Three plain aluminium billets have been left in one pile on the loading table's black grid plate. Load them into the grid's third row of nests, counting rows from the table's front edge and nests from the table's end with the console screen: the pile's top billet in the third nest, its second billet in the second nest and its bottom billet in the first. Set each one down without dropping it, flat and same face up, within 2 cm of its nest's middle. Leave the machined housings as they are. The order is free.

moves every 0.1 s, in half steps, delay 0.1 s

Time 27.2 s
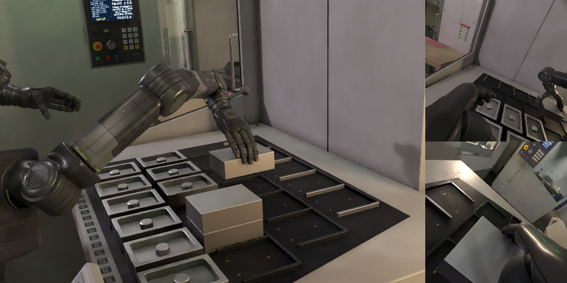C517 R513605562504599491545490411096t519492623i521615619m503611623r487611620l472606601e468548515 L382568592576549456444512418096t515512623i521394624m504394625r487393622l472396602e285612601

R506508535501502498500e509558541
R502512526e506550535
R500516516e504540530
R500518509e499526522
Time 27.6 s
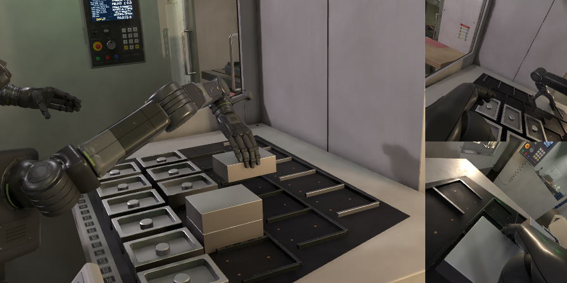C517 R515611567504600491544490411096t519492623i521615619m503611623r487611620l472606601e470558522 L382568592576549456444512418096t515512623i521394624m504394625r487393622l472396602e285612601

R497518505
R495516502
R494516499
R496510498498500499500
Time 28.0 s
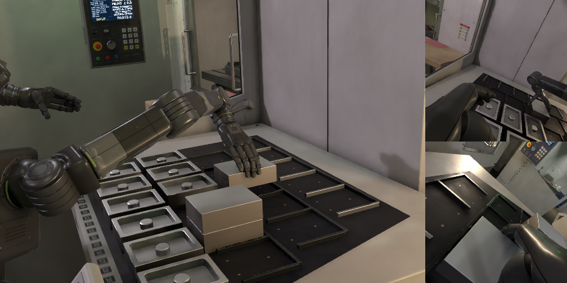C517 R515619568504600491545490411096t519492623i521615619m503611623r487611620l472606601e470562523 L382568592576549456444512418096t515512623i521394624m504394625r487393622l472396602e285612600

R497506496
R495504497
R495502497
R495500497
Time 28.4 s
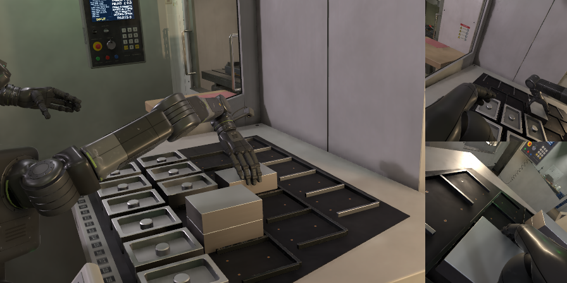C517 R515624568504599491545490411096t519492623i521615619m503611623r487611620l472606601e471564523 L382568592576549456444512418096t515512623i521394624m504394625r487393622l472396602e285612600

R495498497
R495492497
hold
hold
